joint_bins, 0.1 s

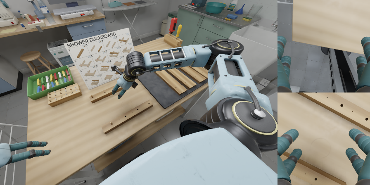R joints 89 61 -94 127 -110 67 -48, 462 -152 123, 38 20 -90, 47 -88 0, 77, tips 19 -47 131, 19 47 131, -19 47 131, -19 -47 131. L joints 98 83 -92 138 -85 93 -23, 329 270 154, 0 0 -100, 20 -98 0, 112, tips 19 66 131, 19 -66 131, -19 -66 131, -19 66 131. Torso joints 740. Base. Head -32 53. Camera 115 -41 553, 51 -33 -80, -54 -84 0

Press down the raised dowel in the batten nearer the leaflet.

127 110 130 114 129 130 130 177 128 128 128 128 128 128 128 128 128 128 128 128 128 128 128 128 128 128 128 255 128 128 128 128 128 128 128 128 128 128 128 128 128 128 128 128 128 128
